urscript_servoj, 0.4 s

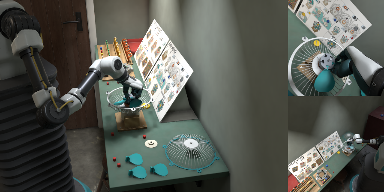R joints -12 40 128 20 -78 40, 388 -350 143, -2 6 -100, 96 -27 -4, 8, tips 15 30 124, 15 62 126, 7 45 62, -10 43 56, -22 42 51. Torso joints 439. Base. Camera -338 -1302 848, 55 67 -50, 77 -64 -1
servoj([-0.2169, 0.6937, 2.2355, 0.3558, -1.3602, 0.6944])
rq_move(233)
set_thumb([0.015, 0.030, 0.124])
set_index([0.015, 0.062, 0.126])
set_middle([0.007, 0.045, 0.062])
set_ring([-0.010, 0.043, 0.056])
set_little([-0.022, 0.042, 0.051])
set_torso([0.439])
set_base([0.000, 0.000, 0.0000])

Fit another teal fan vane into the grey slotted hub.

servoj([-0.1696, 0.5228, 2.2414, 0.1524, -1.5140, 0.7725])
rq_move(255)
set_thumb([0.017, 0.042, 0.121])
set_index([0.016, 0.050, 0.122])
set_ring([-0.010, 0.042, 0.056])
set_little([-0.021, 0.041, 0.051])
set_base([0.000, 0.000, -0.0001])
